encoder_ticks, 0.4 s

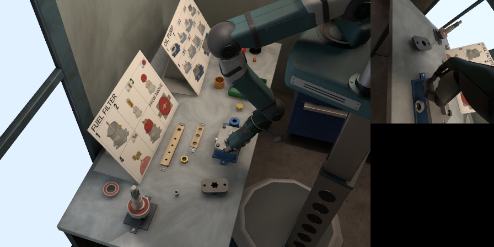R joints -41 100 117 -76 -22, 260 173 58, 21 -12 -97, 53 85 1, 2, tips 18 35 106, 18 59 109, 7 45 63. Torso joints 982. Camera -69 938 1207, 37 -52 -77, -83 -56 -2
1587,3186,3377,1179,1794,2,18,35,106,18,59,109,7,45,63,982

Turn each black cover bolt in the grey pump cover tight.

1611,3179,3376,1213,1982,0,21,54,94,23,38,93,7,45,63,981
